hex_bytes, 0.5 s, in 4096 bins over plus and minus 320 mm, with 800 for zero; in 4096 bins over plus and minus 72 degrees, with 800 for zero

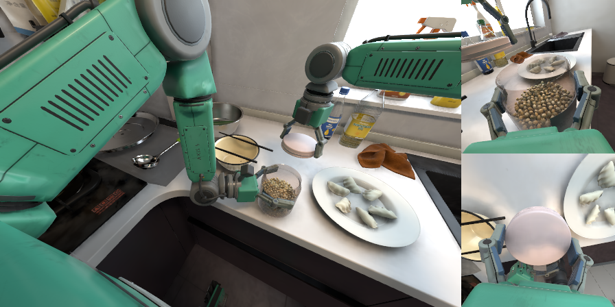R 207 281 370, -1 100 -1, 60 0 -80, 100. L 147 345 271, 99 6 8, 8 1 -100, 106. Base. Head 24 40. Camera 1253, 0 65 76, 100 0 0

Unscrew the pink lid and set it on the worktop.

91E7959DF8067FCBFB38E8008008008008008002A9800800800800800
